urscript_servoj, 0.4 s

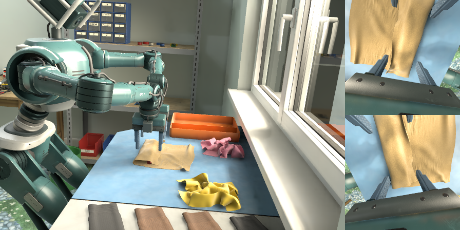R joints 92 41 -100 115 89 -73 -16, 398 -106 797, 1 15 -99, 100 0 1, 71. L joints 91 25 -99 108 89 -73 -7, 397 18 796, 1 -15 -99, -100 0 -1, 74. Torso joints 268. Base. Camera 541 -1229 1242, -6 96 -28, 100 7 6
servoj([1.5980, 0.7186, -1.7405, 2.0116, 1.5604, -1.2743, -0.2834]) # right
rq_move(91) # right
servoj([1.5876, 0.4369, -1.7227, 1.8845, 1.5532, -1.2745, -0.1272]) # left
rq_move(83) # left
set_torso([0.268])
set_base([0.000, 0.000, 0.0000])

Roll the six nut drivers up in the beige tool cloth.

servoj([1.6135, 0.6964, -1.7257, 1.9222, 1.5955, -1.3186, -0.3529]) # right
rq_move(103) # right
servoj([1.6028, 0.4215, -1.7100, 1.7956, 1.5900, -1.3204, -0.2048]) # left
rq_move(101) # left
